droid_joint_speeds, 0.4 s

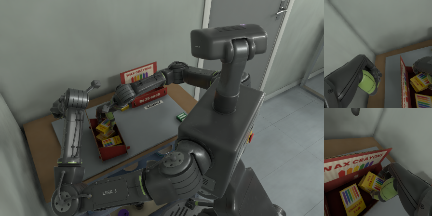R joints 72 19 -79 99 39 -81 80, 524 23 89, 0 15 -99, 100 1 0, 28, tips 15 17 124, 16 75 125, 6 46 63, -10 42 56, -22 41 51. L joints 64 36 -43 108 45 -91 47, 558 152 227, 13 -13 -98, -99 5 -14, 0, tips 21 -44 80, 17 -47 124, 6 -44 74, -10 -40 66, -22 -38 60. Torso joints 404. Base. Camera -108 555 902, 39 -63 -67, -85 -53 0

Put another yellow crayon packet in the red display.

[-0.12, -0.10, -0.11, -0.16, -0.17, 0.07, 0.17, 0.86, 0.001, -0.005, 0.003, 0.000, 0.000, 0.000, 0.000, 0.000, 0.000, 0.000, 0.000, 0.000, 0.000, 0.000, 0.000, 0.00, 0.00, 0.00, 0.00, 0.00, 0.00, 0.00, 1.00, 0.000, 0.000, 0.000, 0.000, 0.000, 0.000, 0.000, 0.000, 0.000, 0.000, 0.000, 0.000, 0.000, 0.000, 0.000, -0.001, 0.000, 0.000, 0.000]
